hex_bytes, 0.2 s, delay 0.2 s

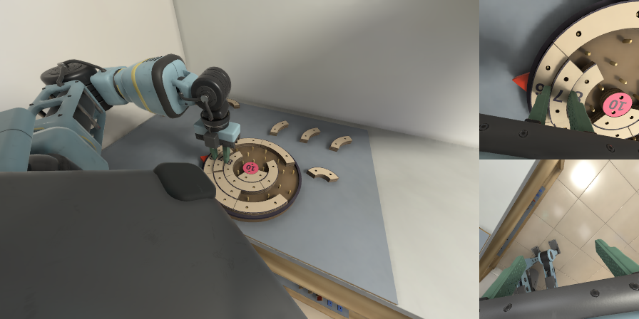R 376 229 -202, 0 100 0, 47 0 -88, 110. L -58 353 340, 0 100 1, 94 0 -35, 28. Base. Head 52 47. Camera 409, 0 73 68, 100 0 0

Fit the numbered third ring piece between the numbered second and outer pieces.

8008008008008008000007FF7FF7FC8008008009CA800800800800800
